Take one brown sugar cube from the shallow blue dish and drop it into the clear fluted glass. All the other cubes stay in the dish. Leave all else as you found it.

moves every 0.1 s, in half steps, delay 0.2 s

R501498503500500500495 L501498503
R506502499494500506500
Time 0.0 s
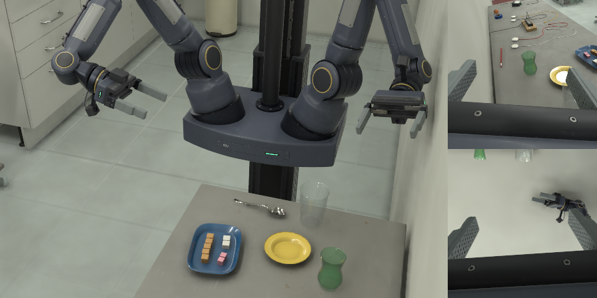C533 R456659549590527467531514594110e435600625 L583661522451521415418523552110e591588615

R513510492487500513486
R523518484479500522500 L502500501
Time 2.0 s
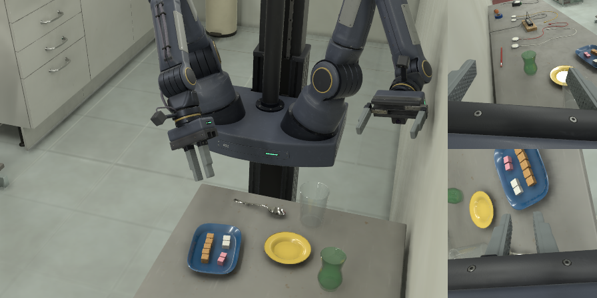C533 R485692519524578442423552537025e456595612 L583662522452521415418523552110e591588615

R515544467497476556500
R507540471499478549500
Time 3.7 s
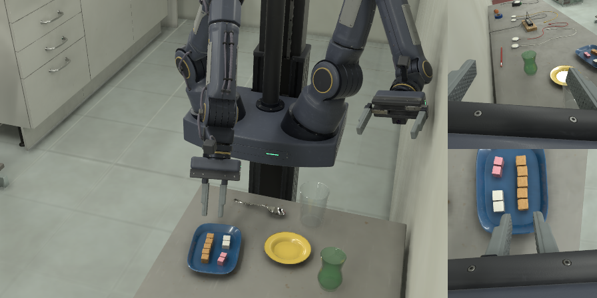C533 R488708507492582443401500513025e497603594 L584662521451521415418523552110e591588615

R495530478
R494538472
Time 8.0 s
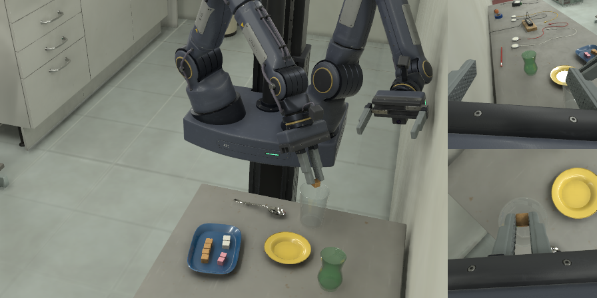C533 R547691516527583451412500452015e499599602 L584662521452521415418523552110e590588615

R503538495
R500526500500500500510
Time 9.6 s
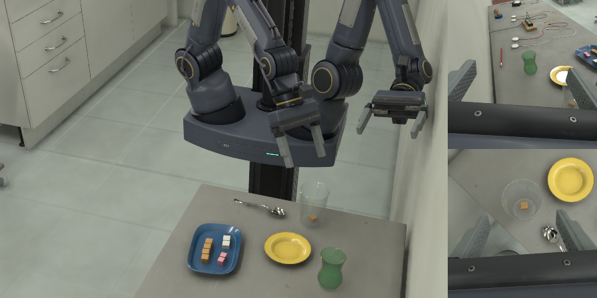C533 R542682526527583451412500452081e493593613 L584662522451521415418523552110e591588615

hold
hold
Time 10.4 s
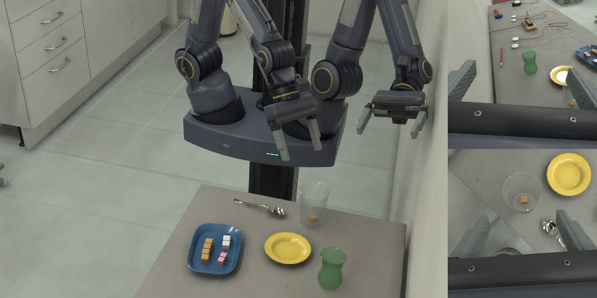C533 R541681528527583451412500452081e492592615 L584662522451521415418523552110e591588615

hold
hold
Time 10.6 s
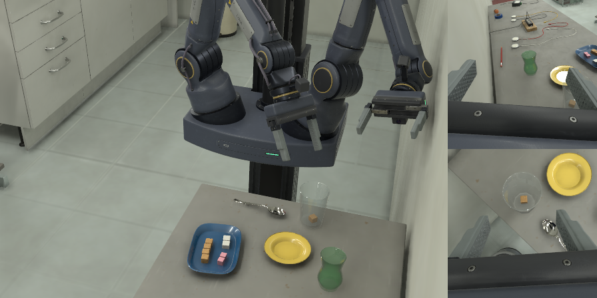C533 R541681528527583451412500452081e492591615 L584662522451521415418523552110e591588615

done
